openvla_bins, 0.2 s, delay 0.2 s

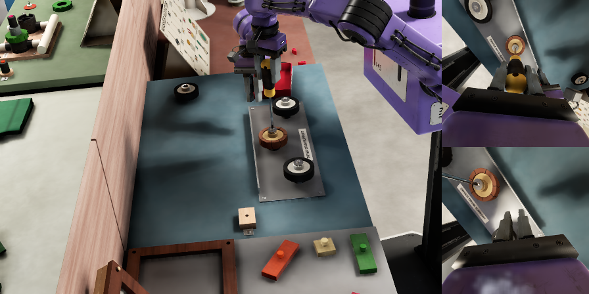R 97 -144 1968, 8 96 25, -89 -5 46, 16. L 126 -189 1796, 10 81 58, -81 -27 52, 35. Base. Camera 1123, -10 -81 -57

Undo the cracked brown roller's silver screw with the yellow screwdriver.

128 128 128 128 128 128 43 128 128 128 120 62 82 68 128 128 128
